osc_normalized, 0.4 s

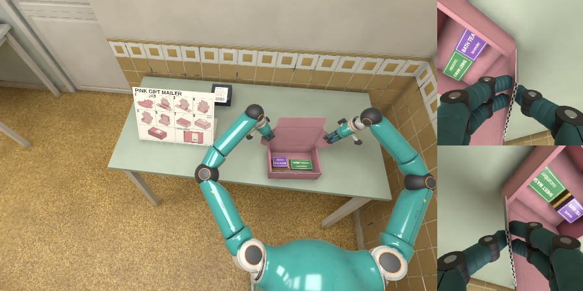R 625 -137 192, 19 31 -93, -71 70 8, 0, tips 0 -8 145, 12 6 146, -12 7 146. L 626 149 193, 18 -33 -93, 79 61 -6, 0, tips 0 9 145, 12 -5 145, -12 -7 146. Base. Camera -15 303 1174, 51 6 -86, 6 -100 -3

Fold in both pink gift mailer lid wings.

[-0.054, 0.089, -0.003, 0.070, 0.190, -0.602, 1.00, 0.000, 0.000, 0.000, 0.000, 0.000, 0.000, 0.000, 0.000, 0.000, -0.053, -0.078, 0.005, -0.048, 0.184, 0.575, 1.00, 0.000, 0.000, 0.000, 0.000, 0.000, 0.000, 0.000, 0.000, 0.000, 0.000, 0.000, 0.000]
